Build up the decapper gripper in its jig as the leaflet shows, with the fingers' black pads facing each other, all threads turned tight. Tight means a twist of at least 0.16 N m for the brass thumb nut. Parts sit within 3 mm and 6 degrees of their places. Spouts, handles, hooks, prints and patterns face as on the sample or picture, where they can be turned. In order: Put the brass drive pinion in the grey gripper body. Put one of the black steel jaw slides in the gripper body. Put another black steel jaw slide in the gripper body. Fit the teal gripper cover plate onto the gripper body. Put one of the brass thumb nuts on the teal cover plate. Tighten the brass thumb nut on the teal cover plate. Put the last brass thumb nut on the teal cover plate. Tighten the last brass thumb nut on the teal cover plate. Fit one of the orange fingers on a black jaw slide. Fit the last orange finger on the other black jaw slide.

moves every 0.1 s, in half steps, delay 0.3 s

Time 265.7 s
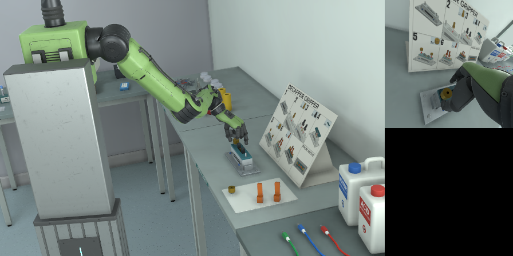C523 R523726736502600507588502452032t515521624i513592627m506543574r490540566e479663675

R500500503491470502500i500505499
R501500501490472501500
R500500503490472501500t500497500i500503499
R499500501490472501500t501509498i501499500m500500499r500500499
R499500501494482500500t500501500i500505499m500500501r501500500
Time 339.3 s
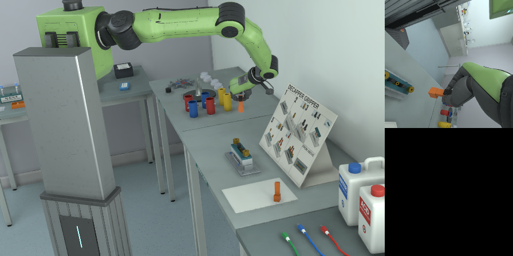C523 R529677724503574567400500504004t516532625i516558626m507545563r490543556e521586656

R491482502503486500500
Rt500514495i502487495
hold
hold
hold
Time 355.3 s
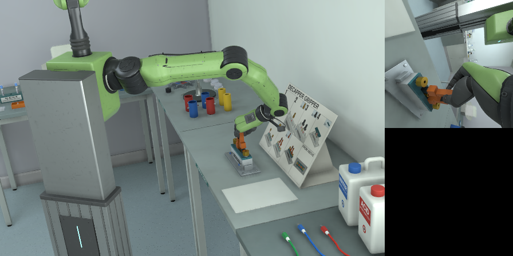C523 R528712716482571568403498477004t515534624i516560625m506545562r490543556e522623662

R500510500e499512499
R500508500e500508500
R500510500t503512496e500510500
R500512500e499510499
R500512500e499510499
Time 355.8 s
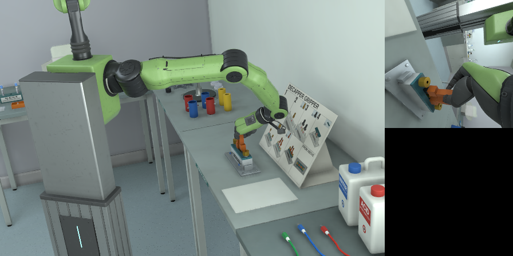C523 R528714716482571568403498477004t514534624i516560625m506545562r490543556e522626662

R500510500e499508499
R500508500e499508499
R500508500e499506499
Re499506499
R500506500
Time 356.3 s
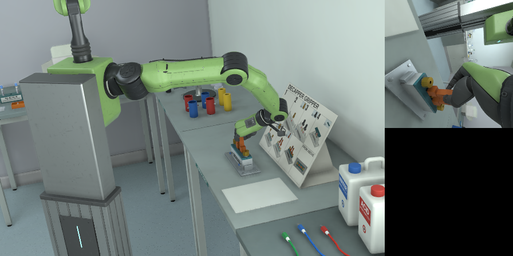C523 R528716716482571568403498476003t514534624i516560625m506545562r490543556e522628662

hold
hold
R503504500
R504506499500502497500
R504506499
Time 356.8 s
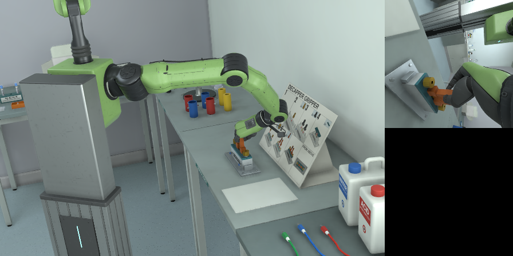C523 R528717716482571568403498477004t514534624i516560625m506545562r490543556e522629662

R501506499t505512497
R503508500
hold
hold
hold
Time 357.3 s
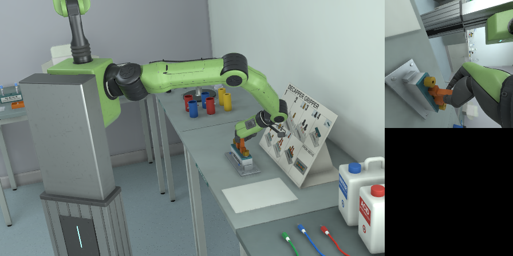C523 R528718716484571568403500477004t514534624i516560625m506545562r490543556e522629662

R500502500
R497500500500500500500t503513496i502486496
R496500501
Rt502510497i501490497
R499500501499500501500t501504499i501497499
R499498501t500499500i500501500
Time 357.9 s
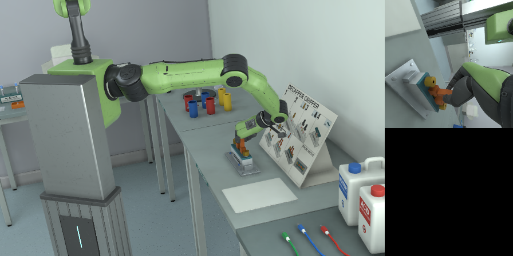C523 R528718716483571568403499477004t515534624i516561625m506545562r490543556e522629662

Rt500498500i500502500
R500498500501498501500t500497500i500503500
Rt500496500i499504500
R499500501t500495500m500499505r500498504
Rm500499504r500499505
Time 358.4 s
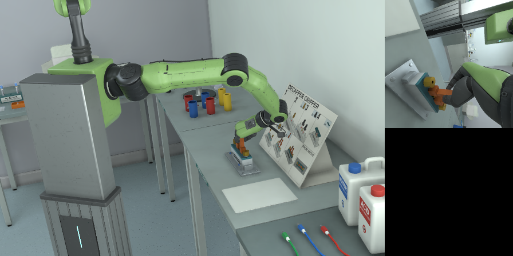C523 R528718717483571568403499477006t515532624i516562626m506545562r490543556e522629662

Ri500501500m500499507r500500506
R500498500m500500504r500499506
R500490500e500488500
R500476500m500500502r500499504e500474500
R499460499m500500502e500464500
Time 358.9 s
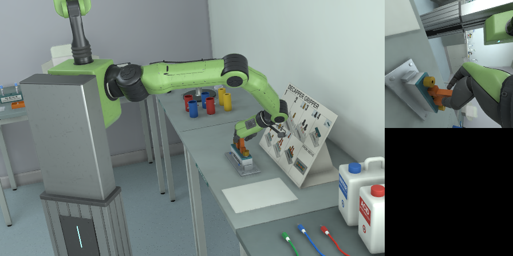C523 R528717717482571568403498476013t515527624i515567626m506544567r490542560e522629662

R499448499m500500502r500500501e500456500
R499448499m500500502e500454500
R497450500m500500502e500456500
R497454500m500500502e500456500
R497454497m500500502e500456500
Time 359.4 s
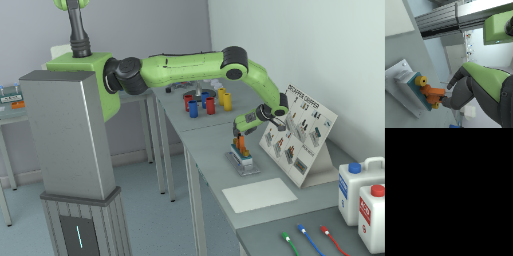C523 R528709717482571568403498476013t515527624i515567626m507544571r490541566e522622662

R497462497e500458500
R499474499e500468497
Re500486500
hold
hold
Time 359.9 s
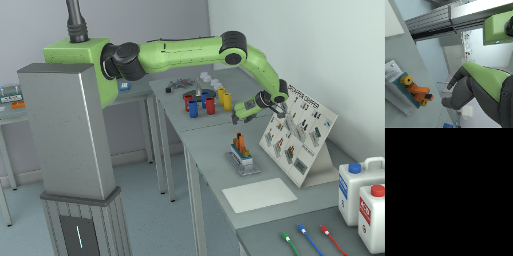C523 R528697717482571568403498476013t515527624i515567626m507543574r490541566e522609662

hold
hold
hold
hold
hold
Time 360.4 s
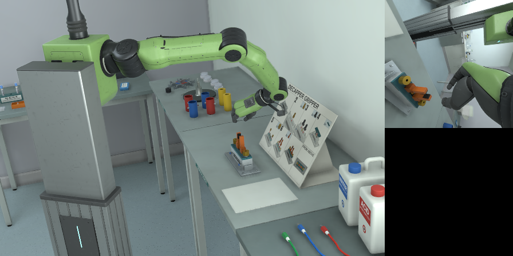C523 R528696717482571568403498476013t515527624i515567626m507543574r490541566e522608662

hold
hold
hold
hold
hold
